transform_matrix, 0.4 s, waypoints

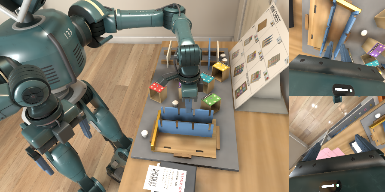R 374 -195 257, 0 0 -100, 0 100 0, 110. L 483 196 121, 1 -1 -100, -54 84 -1, 24. Base. Camera 749 -303 706, -50 54 -68, 79 60 -11
right matrix: -1.000 0.001 -0.001 0.374 0.001 1.000 0.001 -0.195 0.001 0.001 -1.000 0.257; gripper: 0.110
left matrix: -0.840 -0.543 0.010 0.483 -0.543 0.840 -0.009 0.196 -0.004 -0.013 -1.000 0.121; gripper: 0.024
base: 0.000 0.000 0.000

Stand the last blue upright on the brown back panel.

right matrix: -1.000 0.000 0.000 0.374 0.000 1.000 0.000 -0.195 0.000 0.000 -1.000 0.257
left matrix: -0.507 -0.862 0.006 0.444 -0.862 0.507 -0.005 0.336 0.002 -0.008 -1.000 0.120
